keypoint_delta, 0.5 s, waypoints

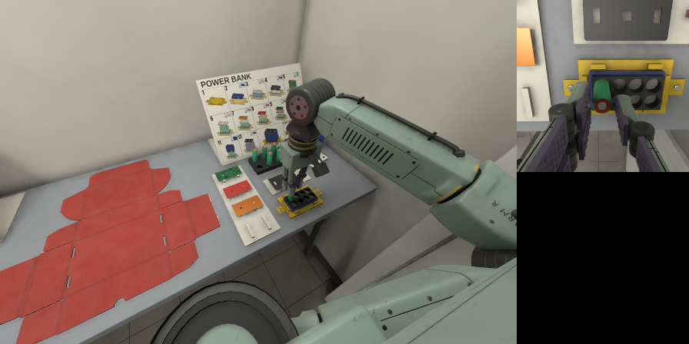R 100 400 338, 1 100 1, 89 -2 46, 23. Base. Head -22 46. Camera 489, 0 72 70, 100 0 0

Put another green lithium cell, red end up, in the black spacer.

R482473552496499495504500499 B500500500 E501500
